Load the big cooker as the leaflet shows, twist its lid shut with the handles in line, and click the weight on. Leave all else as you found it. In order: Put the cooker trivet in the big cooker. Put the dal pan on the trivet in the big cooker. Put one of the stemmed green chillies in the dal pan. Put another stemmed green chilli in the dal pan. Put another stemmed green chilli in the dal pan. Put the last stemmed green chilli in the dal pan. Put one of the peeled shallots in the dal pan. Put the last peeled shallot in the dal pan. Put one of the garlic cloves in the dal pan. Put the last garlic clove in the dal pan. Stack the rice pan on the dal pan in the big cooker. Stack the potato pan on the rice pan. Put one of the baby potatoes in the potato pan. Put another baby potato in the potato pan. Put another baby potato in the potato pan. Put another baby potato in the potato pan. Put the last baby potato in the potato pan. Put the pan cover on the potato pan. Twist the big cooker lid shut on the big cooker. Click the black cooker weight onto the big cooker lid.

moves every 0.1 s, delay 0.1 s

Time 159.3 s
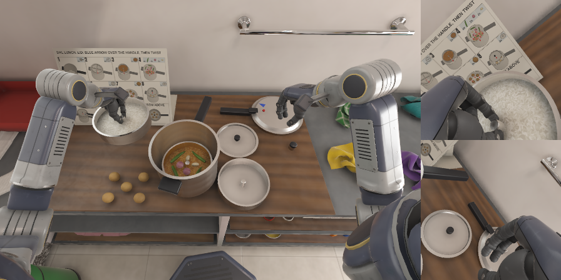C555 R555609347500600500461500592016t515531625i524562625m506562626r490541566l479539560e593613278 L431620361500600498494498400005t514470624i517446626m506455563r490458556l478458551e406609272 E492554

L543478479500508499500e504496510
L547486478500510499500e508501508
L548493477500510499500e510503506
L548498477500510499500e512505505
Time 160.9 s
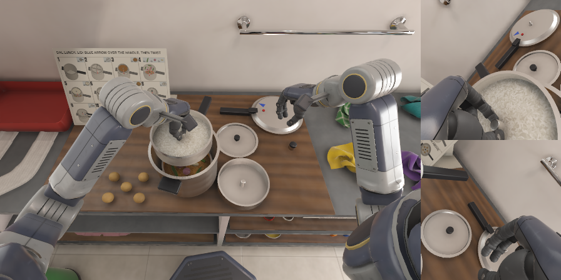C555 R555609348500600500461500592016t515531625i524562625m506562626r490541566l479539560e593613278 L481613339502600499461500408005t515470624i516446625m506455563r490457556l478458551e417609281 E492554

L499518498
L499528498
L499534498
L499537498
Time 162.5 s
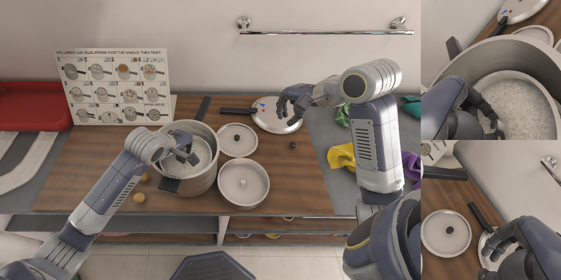C555 R555609348500600500461500592016t515531625i524562625m506562626r490541566l479539560e593613278 L480645339502600500461501408008t515473625i516444626m506455563r490457556l478458551e421623260 E491554

Lt500507499i498488499m500501505r500502503l501501504
Lt500505500i499486499m500500505r500503504l500501503
Lt500501500i499486499m500501504r500501505l501502506
Lt500497500i500496500m500502505r500501503l500501503
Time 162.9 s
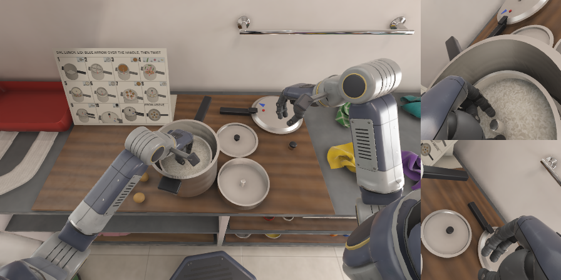C555 R555609348500600500461500592016t515531625i524562625m506562626r490541566l479539560e593613278 L480645339502600500461501408020t515478624i515432625m507455567r490459559l478460554e421623260 E491554

Lt500495500i500502500l500500503
Lt500495500i500504501m500500505r500500502l500500502
Lt500497500m500500502r500500502
Lm500499502r500500502l501500502
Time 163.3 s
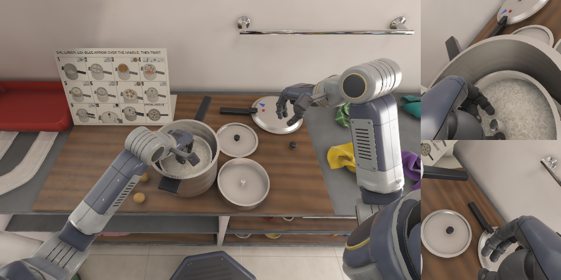C555 R555609348500600500461500592016t515531625i524562625m506562626r490541566l479539560e593613278 L480645339502600500461501408015t515474624i515431625m507457572r490460562l478460557e421623260 E491554

Lr500500502
Lr500500502l501500501
Lt500501500r500500502
Li500501499
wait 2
Rt500496501i500507502m500497497
Rt500483502i498521503m499486485
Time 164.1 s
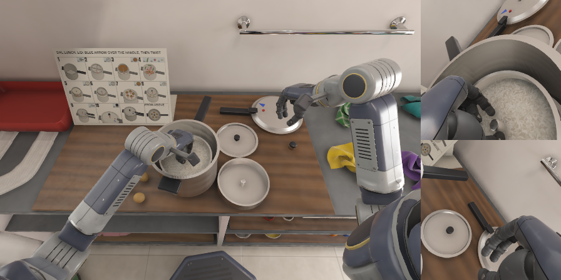C555 R555609348500600500461500592016t515531625i524562625m506562626r490541566l479539560e593613278 L480645339502600500461501408014t515474624i515433625m507456574r490460566l479460559e421623260 E491554

Rt500468501i495534501m500482468
Rt500462498i495535497m500487459
Rt500471496i494524495m501494468
Ri495512496 Li500500501
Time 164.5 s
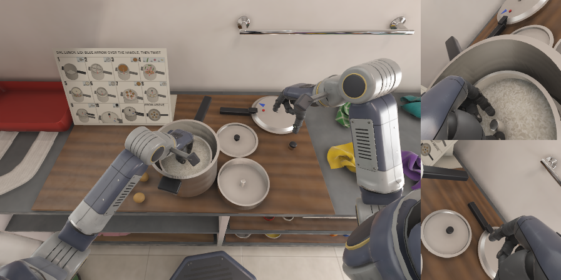C555 R555609348500600500461500592058t515498626i519598626m506543588r490541566l479539560e593613278 L480645339502600500461501408014t515474624i515433625m507456574r490460566l479460559e421623260 E491554

Rm501499494
Rm500501495
Rm500501496
hold
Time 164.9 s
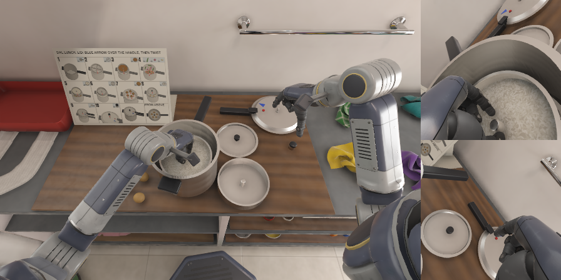C555 R555609348500600500461500592072t515488623i515606623m506543576r490541566l479539560e593613278 L480645339502600500461501408014t515474624i515433626m507456574r490460566l479460559e421623261 E491554

hold
hold
Li500500499
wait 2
R494507493t500509502i500490502 L499490499i500499500
R487517487500499500500t500517502i500482502 L499479499
R482524482500498500500i500483501 L496468498
